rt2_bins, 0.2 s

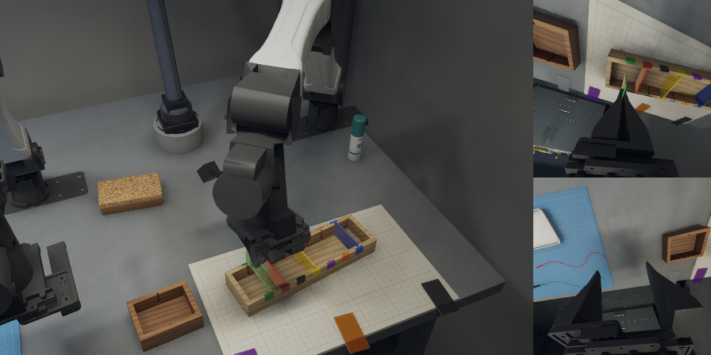R 397 -293 114, -1 5 -100, -5 100 5, 75. L 417 1 73, 27 -3 -96, -15 99 -7, 1. Camera 871 -176 656, -69 30 -66, 39 92 0

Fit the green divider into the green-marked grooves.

0 128 128 128 128 128 128 0 127 129 125 131 131 131 255
